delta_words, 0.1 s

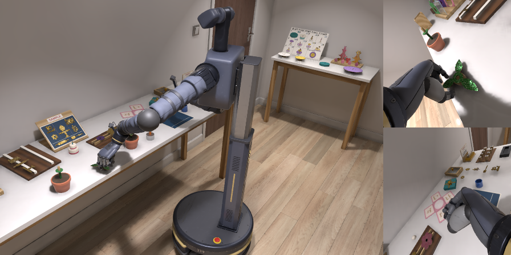R -158 814 1813, -85 49 20, 29 13 95, 0, tips 21 44 81, 17 48 125, 7 44 75, -10 40 66, -22 39 59. L -384 977 1320, -2 100 -2, 73 3 68, 23, tips 15 -20 124, 15 -73 126, 7 -43 74, -10 -40 66, -21 -39 60. Base. Camera 1005, 2 49 87, 100 -4 0

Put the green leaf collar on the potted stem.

Rt500501500i500500500m500500500r500500500l500500500 L right 0 close 5t500495500i500506500m500500500r500500500l501500500 B500500500
